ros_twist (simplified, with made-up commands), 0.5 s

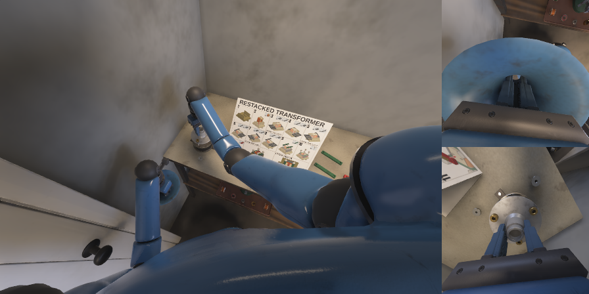R 638 -82 121, 0 0 -100, -34 94 0, 35. L 400 146 53, 0 0 -100, -65 -76 0, 13. Base. Head -17 57. Camera 97 -21 798, 52 -16 -84, -30 -96 0

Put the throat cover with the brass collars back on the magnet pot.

right_twist: {linear: {x: 0.000, y: 0.000, z: -0.025}, angular: {x: 0.00, y: 0.00, z: 0.00}}
right_gripper: {position: 0.000}
left_twist: {linear: {x: 0.000, y: 0.000, z: 0.000}, angular: {x: 0.00, y: 0.00, z: 0.00}}
left_gripper: {position: 0.018}
cmd_vel: {linear: {x: 0.000, y: 0.000}, angular: {z: 0.000}}
head: {pan: 0.00, tilt: 0.00}
